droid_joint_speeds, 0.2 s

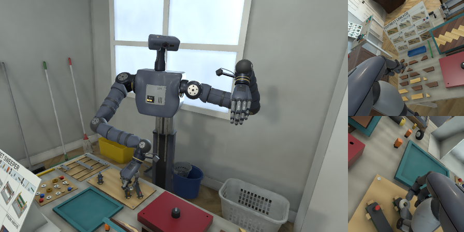R joints 50 9 -91 90 15 -94 107, 477 16 49, 0 0 -100, 92 -39 0, 7, tips 17 32 106, 18 62 108, 6 45 64, -10 41 58, -22 41 52. L joints 8 78 34 116 83 -99 19, 408 454 471, 0 0 -100, -100 0 0, 96, tips 15 12 123, 21 -106 124, 4 -106 125, -13 -107 122, -28 -104 102. Torso joints 785. Base. Camera 1260 415 718, -92 -24 -30, -27 96 6

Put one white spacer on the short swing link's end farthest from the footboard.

[-0.04, -0.45, -0.01, -0.39, -0.03, -0.05, 0.04, 1.00, 0.000, 0.000, 0.000, 0.000, 0.000, 0.000, 0.000, 0.000, 0.000, 0.000, 0.000, 0.000, 0.000, 0.000, 0.000, 0.01, 0.03, -0.01, -0.01, 0.02, 0.01, 0.01, 0.00, 0.000, 0.000, 0.000, 0.000, 0.000, 0.000, 0.000, 0.000, 0.000, 0.000, 0.000, 0.000, 0.000, 0.000, 0.000, -0.005, 0.000, 0.000, 0.00]
